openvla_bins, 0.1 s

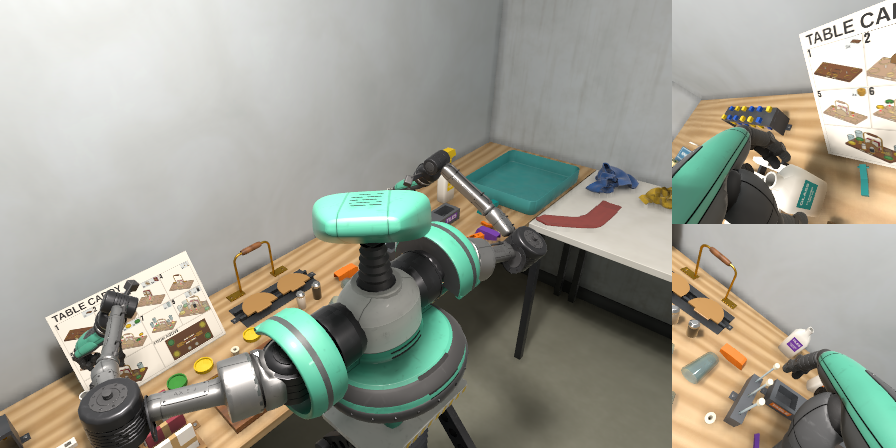R 218 -40 1508, 7 85 52, -67 -35 65, 96, tips 15 -12 123, 24 105 124, 6 106 125, -10 40 66, -21 39 60. L -569 343 1175, 8 85 52, 100 -6 -5, 58, tips 15 -10 124, 24 -83 126, 6 -83 125, -10 -40 66, -22 -39 60. Base. Camera 1100, -7 -85 -52

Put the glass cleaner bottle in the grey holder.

128 128 128 128 128 128 255 128 128 128 128 128 128 128 128 128 128 128 128 128 128 128 118 135 123 128 124 126 153 128 128 128 128 128 128 128 128 128 128 128 128 128 128 128 128 128 128
